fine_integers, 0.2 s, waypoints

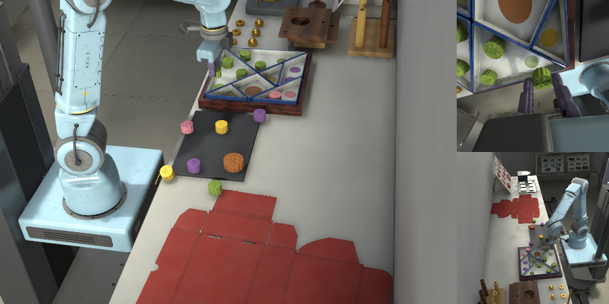R 344 263 82, -1 0 -100, -12 -99 0, 28. Camera 694 -1077 942, -19 75 -64, 98 20 -6
34392,26288,8242,-31337,1944,118,2813

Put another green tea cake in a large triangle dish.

34649,27660,7042,-31273,2003,86,2796
